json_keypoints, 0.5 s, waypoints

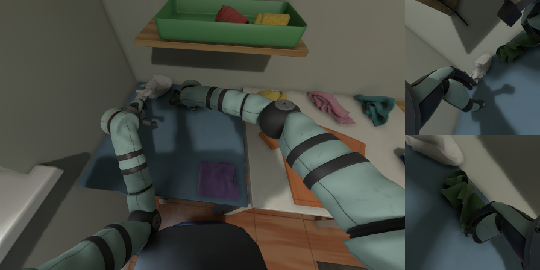R 692 10 751, 2 0 -100, 99 -16 2, 10, tips 13 31 102, 18 51 104, 3 56 104. L 610 213 812, 37 4 -93, -92 -12 -37, 35, tips 13 -16 105, 18 -63 105, 3 -63 105. Base. Head -3 41. Camera 211 -4 1238, 55 -4 -83, -5 -100 1
{"right": {"points": [689.8, 9.5, 870.6, 677.5, 12.2, 750.3, 706.8, 7.4, 750.9], "thumb": [13.3, 31.1, 101.9], "index": [17.7, 50.9, 103.6], "middle": [3.3, 55.8, 103.8]}, "left": {"points": [565.7, 208.4, 923.6, 585.1, 209.9, 802.0, 635.8, 216.6, 822.7], "thumb": [12.6, -15.6, 104.5], "index": [17.8, -63.4, 105.3], "middle": [3.3, -63.4, 105.1]}, "base": [0.0, 0.0, 0.000], "head": [-0.049, 0.719]}

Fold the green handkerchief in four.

{"right": {"points": [685.3, 9.9, 866.7, 676.6, 12.0, 746.5, 697.7, 8.6, 746.9], "thumb": [13.4, 34.9, 100.9], "index": [17.7, 47.1, 102.5], "middle": [3.4, 51.6, 103.7]}, "left": {"points": [566.1, 208.5, 923.0, 585.6, 210.0, 801.5, 636.0, 216.7, 822.0], "thumb": [12.7, -15.2, 104.5], "index": [17.9, -63.0, 105.3], "middle": [3.2, -63.4, 105.1]}, "base": [0.1, 0.0, 0.001]}
